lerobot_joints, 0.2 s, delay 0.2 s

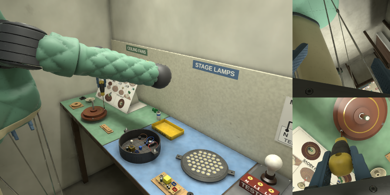R joints 66 30 -79 112 71 -97 38, 652 -2 207, -2 -1 -100, -65 76 1, 31. L joints -42 34 6 131 71 -85 42, 244 278 -8, -16 -65 -74, 51 -70 50, 110. Torso joints 869. Base. Camera -295 -895 679, 79 46 -41, 50 -87 -2
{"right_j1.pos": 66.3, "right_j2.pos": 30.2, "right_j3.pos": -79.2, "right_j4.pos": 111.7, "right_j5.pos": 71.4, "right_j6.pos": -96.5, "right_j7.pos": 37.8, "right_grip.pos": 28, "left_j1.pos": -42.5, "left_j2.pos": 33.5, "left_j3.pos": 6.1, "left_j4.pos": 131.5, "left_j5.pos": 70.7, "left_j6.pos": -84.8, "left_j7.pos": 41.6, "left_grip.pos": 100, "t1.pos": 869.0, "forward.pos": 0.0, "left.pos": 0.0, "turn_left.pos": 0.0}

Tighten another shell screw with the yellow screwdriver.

{"right_j1.pos": 61.0, "right_j2.pos": 29.5, "right_j3.pos": -73.3, "right_j4.pos": 111.9, "right_j5.pos": 67.7, "right_j6.pos": -100.3, "right_j7.pos": 89.6, "right_grip.pos": 20, "left_j1.pos": -42.4, "left_j2.pos": 33.5, "left_j3.pos": 6.1, "left_j4.pos": 131.5, "left_j5.pos": 70.7, "left_j6.pos": -84.8, "left_j7.pos": 41.6, "left_grip.pos": 100, "t1.pos": 868.8, "forward.pos": 0.0, "left.pos": 0.0, "turn_left.pos": 0.0}
